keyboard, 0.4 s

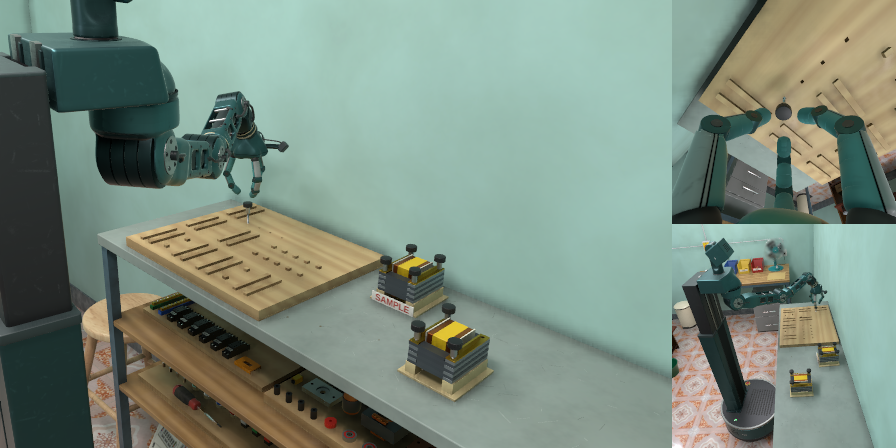R -207 543 1624, 0 100 0, -47 0 -88, 37, tips 0 -27 152, 24 14 152, -23 13 152. Base. Camera 665, 2 36 93, 100 -5 0

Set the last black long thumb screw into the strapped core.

> f3
